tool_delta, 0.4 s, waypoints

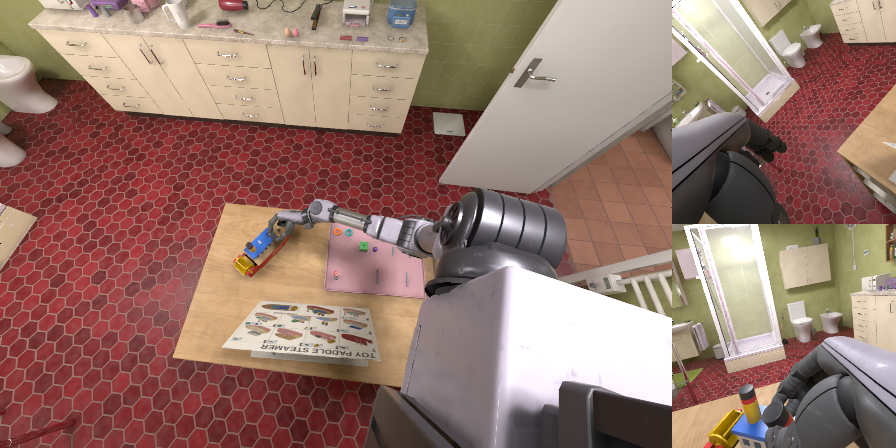R -225 826 334, -57 63 -53, -78 -20 59, 17, tips 14 30 124, 22 62 125, 5 62 125, -12 43 55, -28 40 51. L -181 282 -306, 0 100 0, 94 0 -35, 96, tips 15 12 123, 26 -105 124, 5 -106 125, -16 -106 122, -40 -102 103. Base. Head -69 65. Camera 980, 0 91 42, 100 0 0

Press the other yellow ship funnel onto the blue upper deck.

R520546529484530530485t505528489i499485495m500486494r500500500l500500500 L500500500500500500500 B500500500 E500500
